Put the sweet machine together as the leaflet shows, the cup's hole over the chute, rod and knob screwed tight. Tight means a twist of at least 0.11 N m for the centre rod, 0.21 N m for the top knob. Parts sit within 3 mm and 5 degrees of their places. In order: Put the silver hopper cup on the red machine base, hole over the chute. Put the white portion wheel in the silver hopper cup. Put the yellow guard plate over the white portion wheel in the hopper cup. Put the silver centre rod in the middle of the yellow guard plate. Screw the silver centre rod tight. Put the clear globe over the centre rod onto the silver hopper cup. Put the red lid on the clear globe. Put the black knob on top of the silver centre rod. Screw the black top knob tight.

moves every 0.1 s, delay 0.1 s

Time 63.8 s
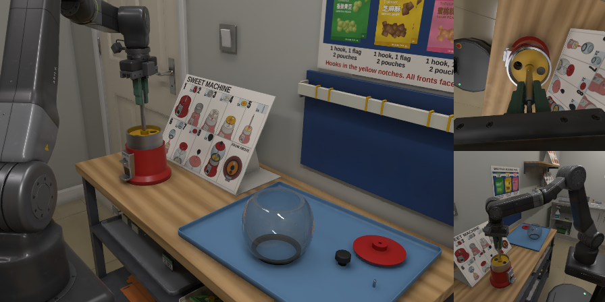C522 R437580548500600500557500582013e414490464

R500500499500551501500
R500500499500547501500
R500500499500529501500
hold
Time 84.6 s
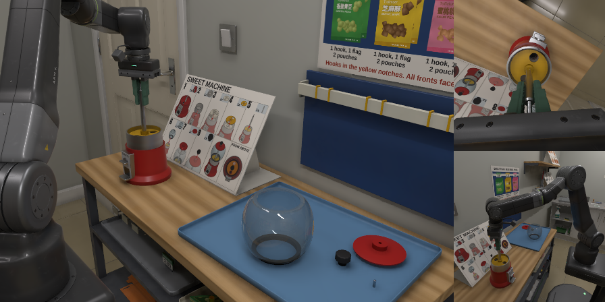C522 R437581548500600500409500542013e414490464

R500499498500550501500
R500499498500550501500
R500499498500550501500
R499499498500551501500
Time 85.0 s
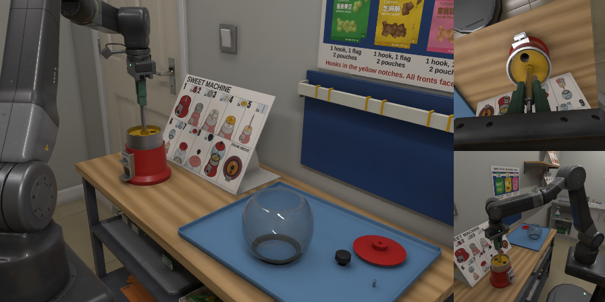C522 R437581548500600500465500594013e414490464

R499499498500551501500
R500499498500550501500
R500499498500550501500
R500499498500550501500
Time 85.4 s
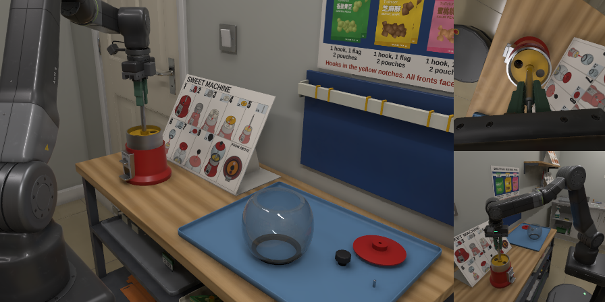C522 R437581548500600500541500591013e414490464

R500499499500550501500
R500499499500550501500
R500499499500539501500
R500499499500519501500
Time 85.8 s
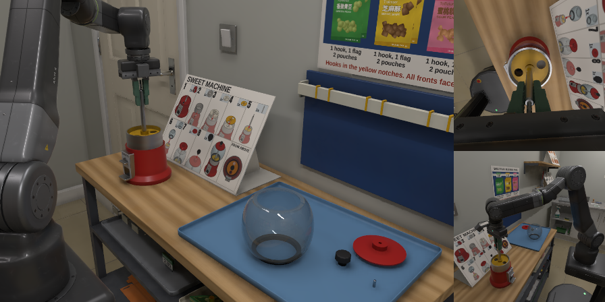C522 R437581548500600500595500530013e414490464

hold
hold
R500499499500500501515
R500499499500500501509
hold
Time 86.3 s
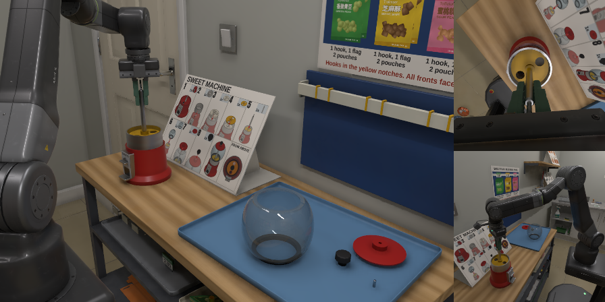C522 R436581548500600500598500521013e414490464

hold
hold
hold
R500499498500496500500
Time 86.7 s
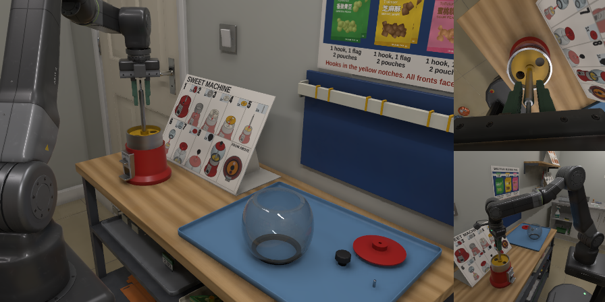C522 R437581548499600500598501521022e414490464

R500499498500477500500
R499499498501457500500
R499499499501449500500
R500499499501447500500
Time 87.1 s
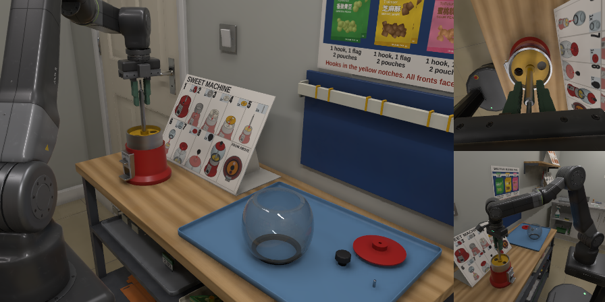C522 R436581548499600500579501561022e414490464

R500500498501447500500
R500499498500447500500
R500499498500447499500
R500499499501447500500
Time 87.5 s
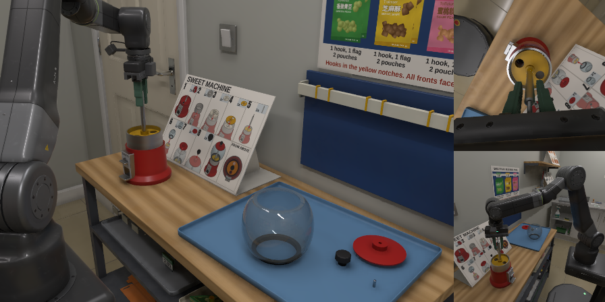C522 R436581548500600499499501600022e414490464

R500499499501447500500
R500499498500447500500
R500499498500447500500
R500499499501448500500
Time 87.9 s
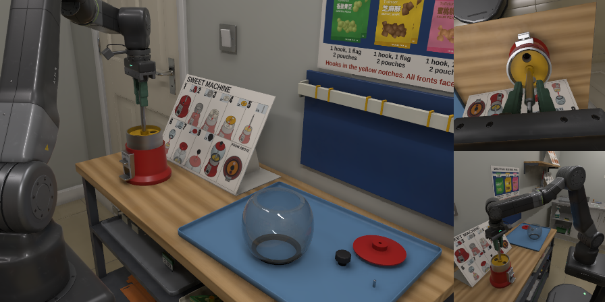C522 R436581548500600499434500575022e414490464

R500499499501448500500
R500499498500447500500
R500499498500447500500
R500499499501447500500
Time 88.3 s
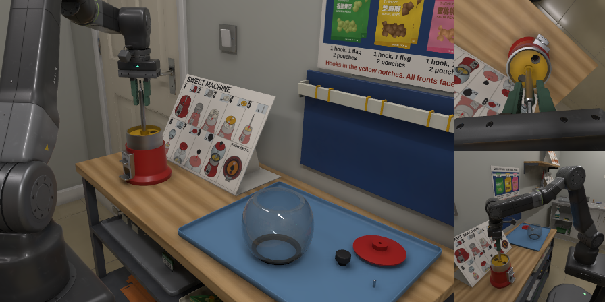C522 R436581548499600499400499504022e414490464

R500499499501447500500
R500499498501447499500
R500499499501447499500
R500499499500447500500
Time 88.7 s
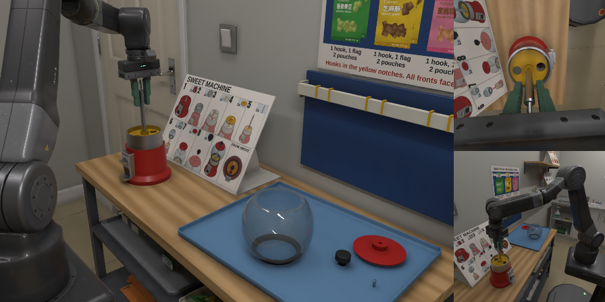C522 R436581548500600500429500430022e414490464

R500499498500447500500
R500499498501448500500
R500499499501448500500
R500499499501447500500
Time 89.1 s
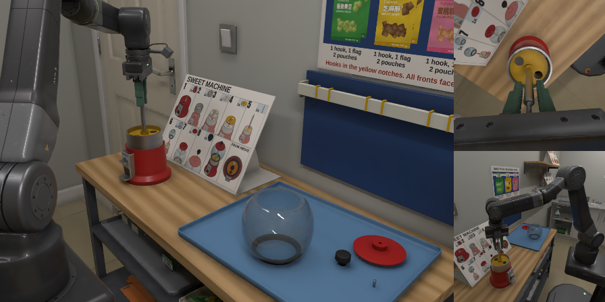C522 R436581548500600500512500401022e414490464

R500499499501447500500
R500499498500447500500
R500499498500447500500
R500499499501451500500
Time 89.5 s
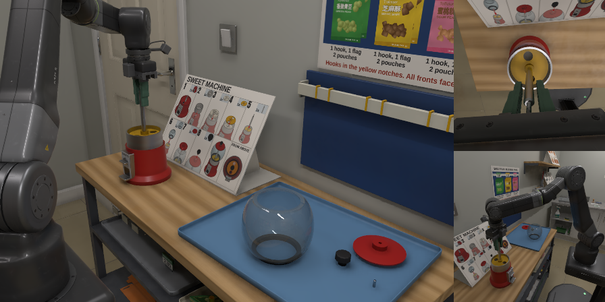C522 R436581548499600499574500433022e414490464

R500498499501470500500
R500499498501490500500
hold
R500499498500500500500
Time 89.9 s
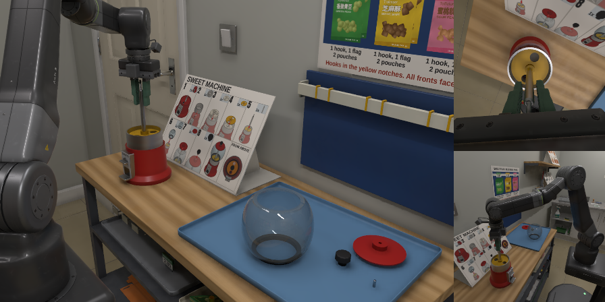C522 R436581548499600500593501465022e414490464

R500499499500500500478
hold
hold
hold
hold
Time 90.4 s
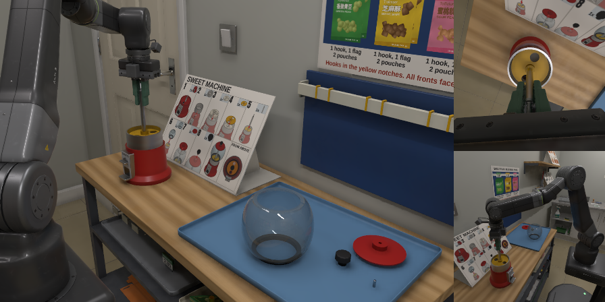C522 R436581548500600500594500465014e414490464

hold
R500499498500504500500
R500499498500523500500
R500499498500543501500
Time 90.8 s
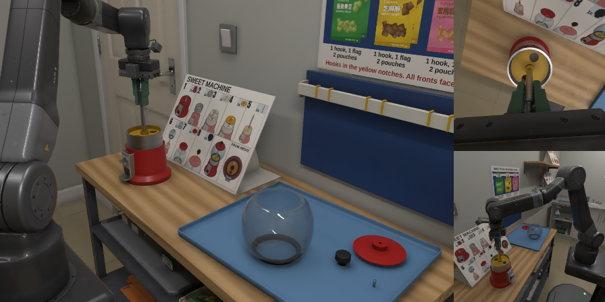C522 R436581548500600500591500458013e414490464

R500499498500551501500
R500499498500552501500
R500499498500553501500
R500499498500553501500
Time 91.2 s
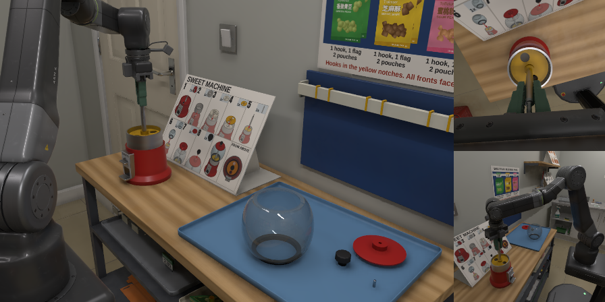C522 R437581548500600500525500403013e414490464

R499499498500553501500
R499499498500553501500
R500499498500553501500
R500499498500553501500
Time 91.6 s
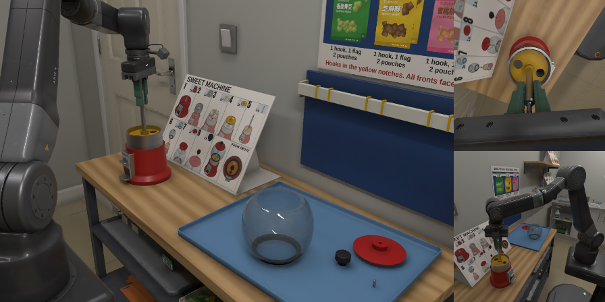C522 R437581548500600500456500410013e414490464

R500499498500553501500
R500499499500552501500
R500499499500552501500
R500499499500553501500
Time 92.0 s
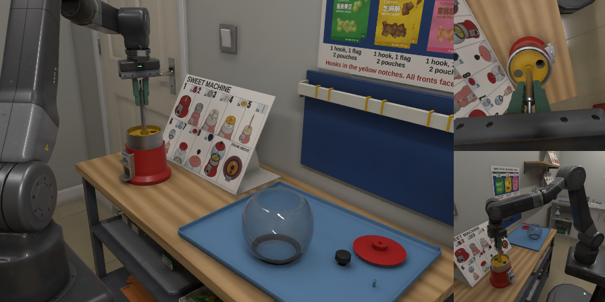C522 R437581548500600500402500480013e414490464

R500499499500553501500
R500499498500553501500
R500499498500553501500
R500499498500553501500
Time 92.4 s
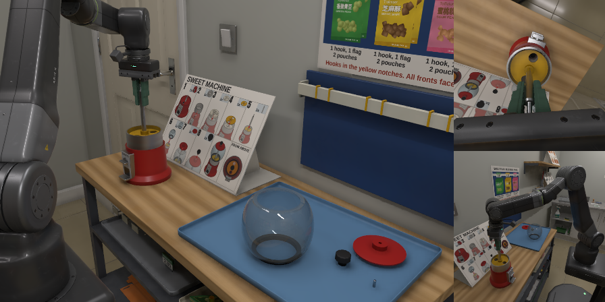C522 R436581548500600500413500549013e414490464

R500499498500553501500
R500500498500553501500
R500500498500553501500
R500500498500553501500
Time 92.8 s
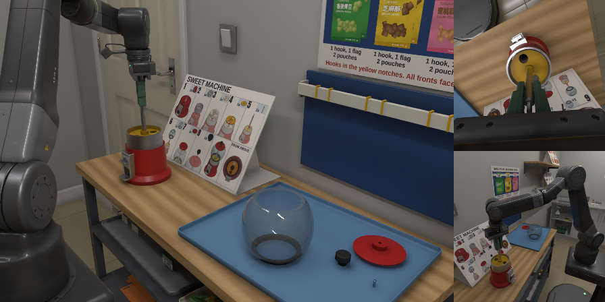C522 R436581548500600500476500597013e414490464

R500500498500553501500
R500501498500553501500
R500501498500553501500
R500501498500553501500
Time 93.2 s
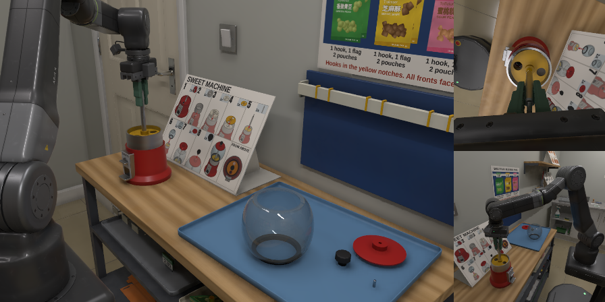C522 R436581548500600500554500584013e414490464

R500501498500553501500
R500501498499549500500
R499501499499531500500
hold
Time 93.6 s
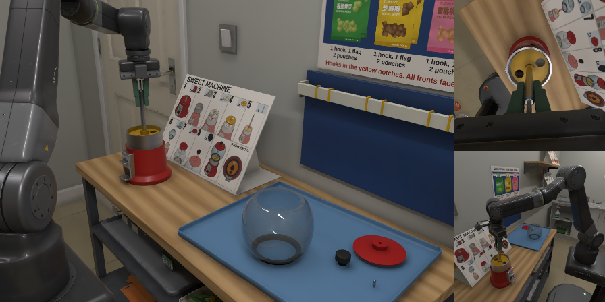C522 R437581548500600500597500526014e414490464

R500501500500502501500
hold
R500499499500500500500
hold
hold
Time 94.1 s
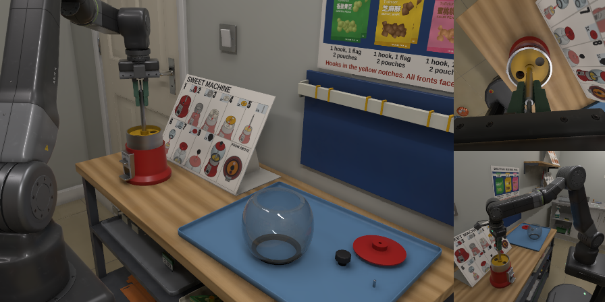C522 R437581548500600500598500521013e414490464

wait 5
R500499499500500500515
R500499499500500500513
hold
hold
hold
hold
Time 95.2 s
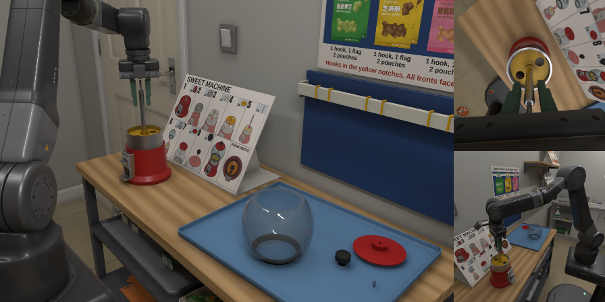C522 R436581548500600500598500521026e414490464

R500485498
R500469499
R500456499
R502452496501500501500
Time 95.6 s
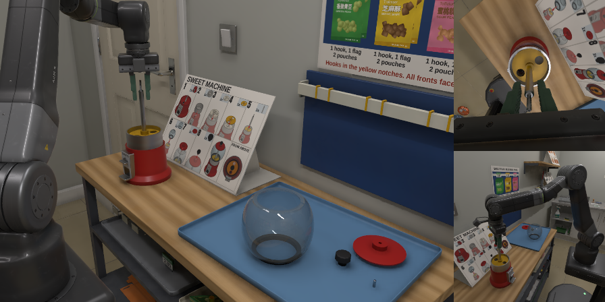C522 R437575548500600500598500521026e414489462

R510462484503504502500
R520477470505508502508
R526491462507511502500
R528501459509513503500
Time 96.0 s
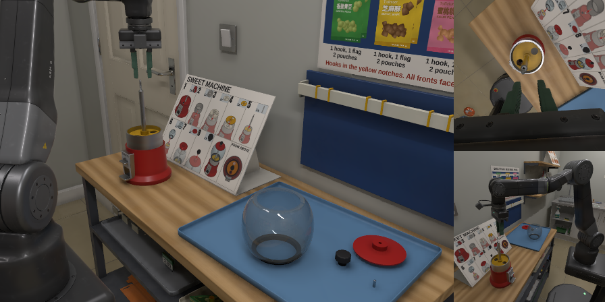C522 R441559541498600504599501515026e415483452

R528507459510515503500
R528508460510515503500
R527508462510515503500
R526508465510515502500
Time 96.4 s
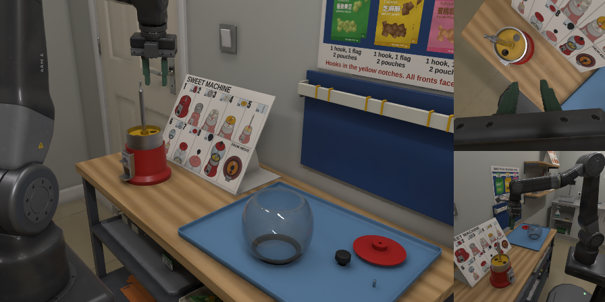C522 R453561524496598520600505494034e417475433

R525508466510515502500
R524508467510515503500
R524509468510515503500
R524509469509515503500
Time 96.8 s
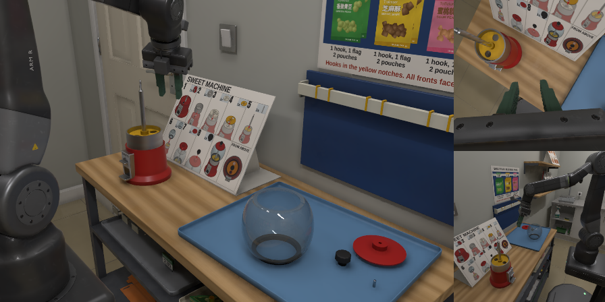C522 R464565509498593536595512473034e416472419

R524509469509515503500
R524509469510515502500
R524510469510515502500
R524510469509515503500
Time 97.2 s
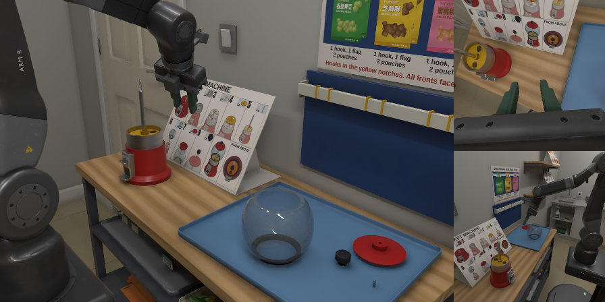C522 R475570495504587550586522454034e414471410

R524511469510515503500
R525511468510515503500
R526512468509515503500
R527513468509515503500
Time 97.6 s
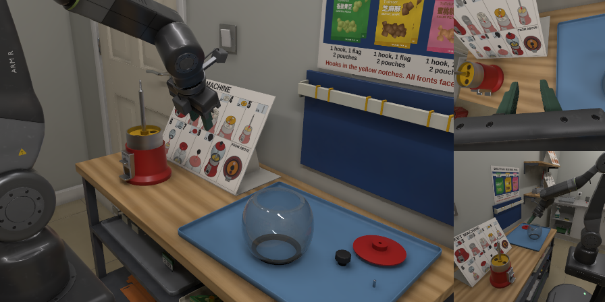C522 R487575479514577562570536439034e415471408

R527514466510515502500
R528514464510515502500
R530516463509515503500
R532519463509514503500
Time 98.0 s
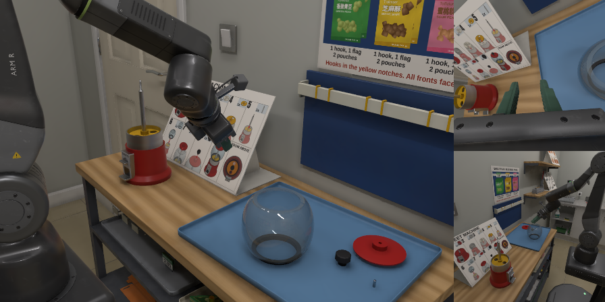C522 R498581466525569568555547432034e421472408

R531521465509513503500
R530522468508512502500
R524523481505509501500
R516521494503506501500
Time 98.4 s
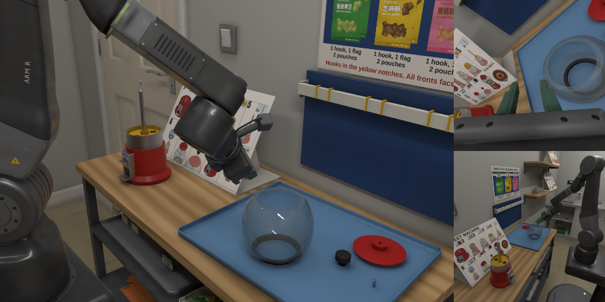C522 R512590450536561571539559429034e438475407

R507513500
hold
R499499500
hold
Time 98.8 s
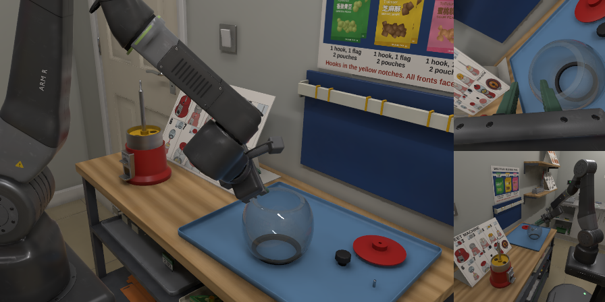C522 R516596449539559571535562429034e448478406

hold
hold
R498500501
R498500502
hold
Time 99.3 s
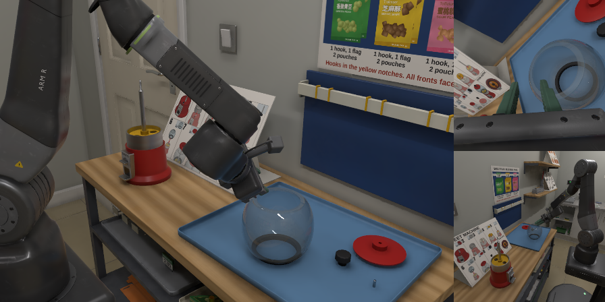C522 R516596449539559571535562429034e447478406

hold
R499499500
hold
R500502504
R504509512501500500500
R508516518501501500500
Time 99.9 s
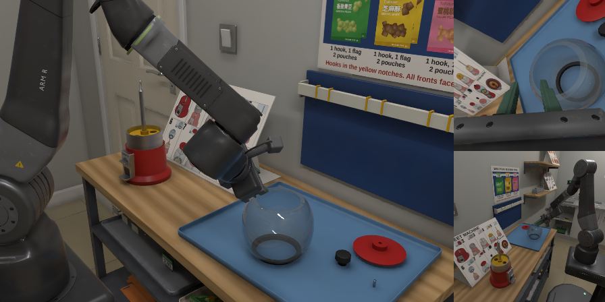C522 R516596450539559571535562429034e448478407

R510520520
R509519518
R506516514
R503510509
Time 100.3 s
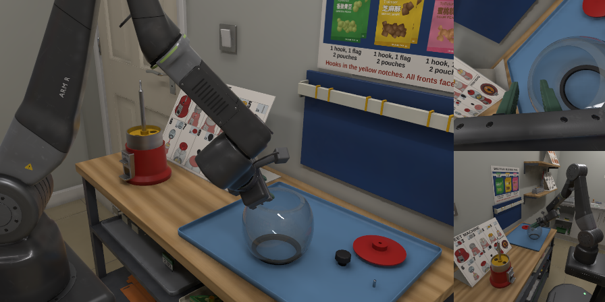C522 R521606459540559571534562429034e461484411

R501504504
hold
hold
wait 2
R499499500500500499466
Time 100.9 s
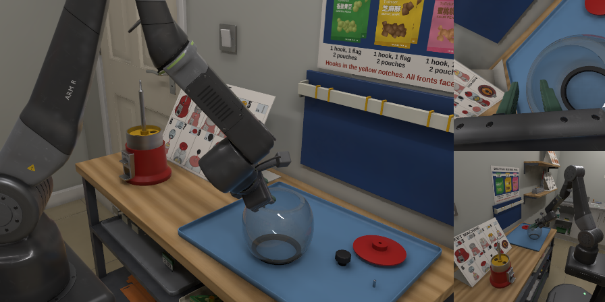C522 R522607460540558571534562429034e462485412

hold
R499499500500500500500
hold
hold
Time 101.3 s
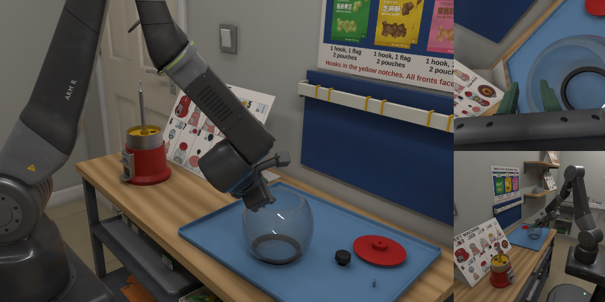C522 R522607460540558571534562429034e462485412

hold
hold
hold
R497493501
R495479502500498500500
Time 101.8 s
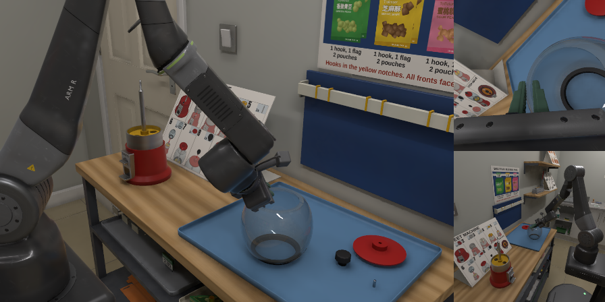C522 R522607460540558571534562430010e462485412

R488465504500496500500
R479458507500494499500
R471456512500492499500
R468457515500491500500
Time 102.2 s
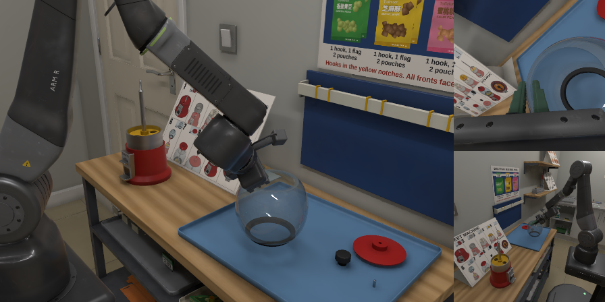C522 R517594462536558573538562432010e448478411

R466459517500490500500
R465461518500489499500
R465462520500489499500
R464463521500488500500
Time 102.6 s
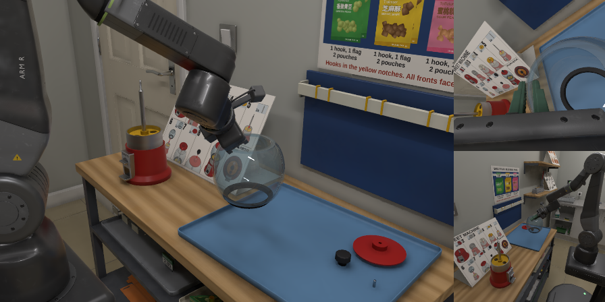C522 R502576469525558577548562438010e425472409

R463464522500487500500
R464465524500487499500
R464466525500487499500
R463468526500487500500
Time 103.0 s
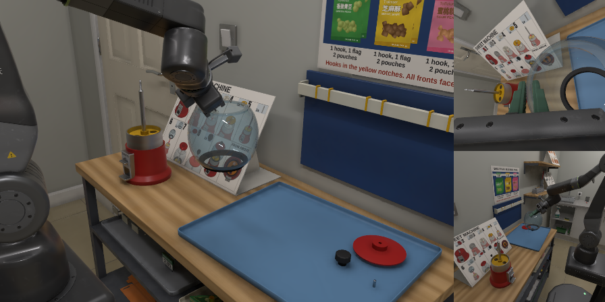C522 R486560479510559580559562447010e409471403

R463469528501487500500
R463470529501486500500
R463472529500486500500
R464473531500487500500
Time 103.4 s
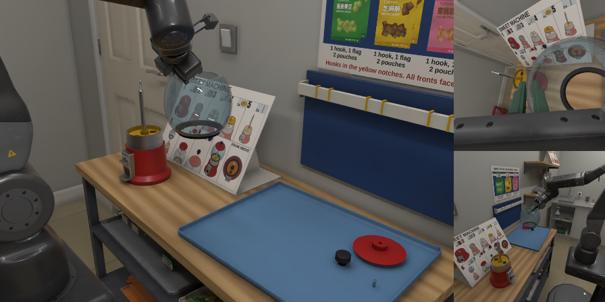C522 R470547491494559581568562460010e403471398

R464474533501487500500
R464476534501486500500
R465478535501487500500
R465480536500488500500
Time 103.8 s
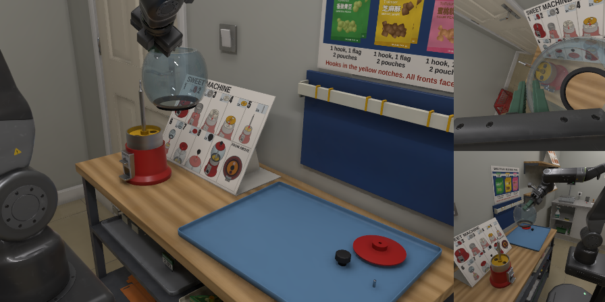C522 R454536506478559578574562475010e404471397

R466483538500488500500
R467485539501488500500
R468488540501489500500
R469491542500490500500
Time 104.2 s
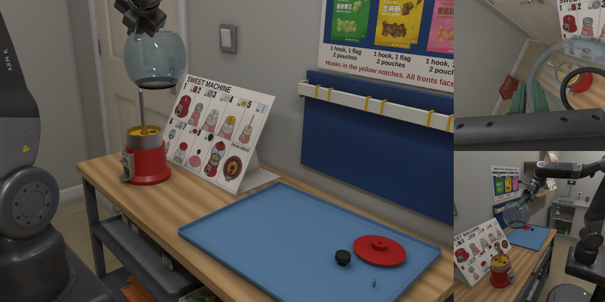C522 R439528523464559572578562489010e410471404

R470496543500490500500
R472503544501491500500
R477515538501493500500
R486532525501495500500
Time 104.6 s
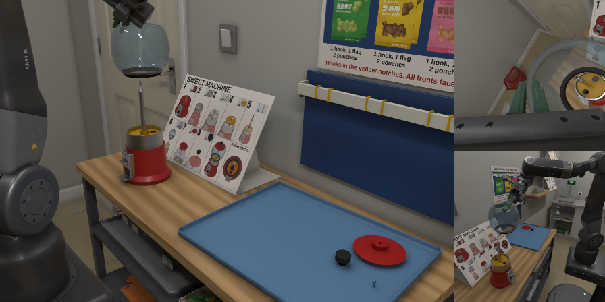C522 R424527544453559565579562501010e415473423

R494544512501497500500
R500550504
R502552500
R502552499
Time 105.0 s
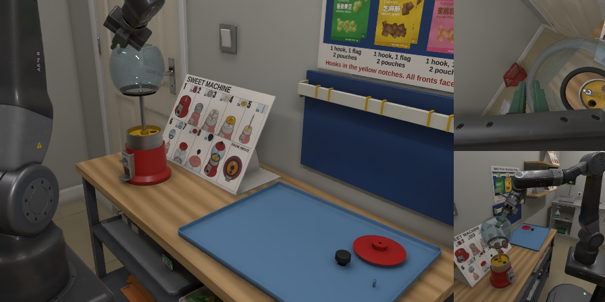C522 R421544549450559563578562505010e417475431

R501547498
R501538498
R501525498
R501511498
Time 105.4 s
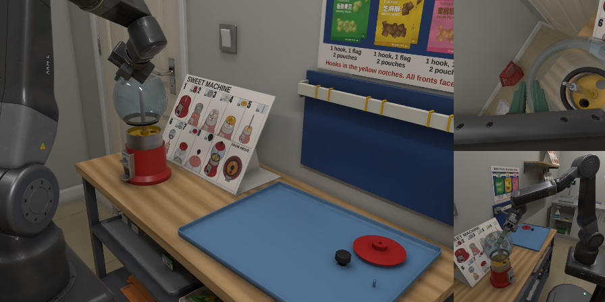C522 R421565549450558564578562505010e420478440

hold
hold
hold
hold
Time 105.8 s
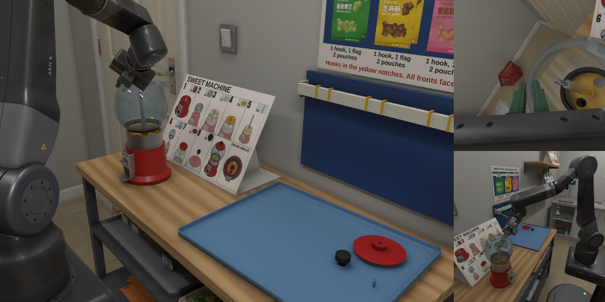C522 R422568549450559563578562505010e421479441

hold
R500498497
R501498497
hold
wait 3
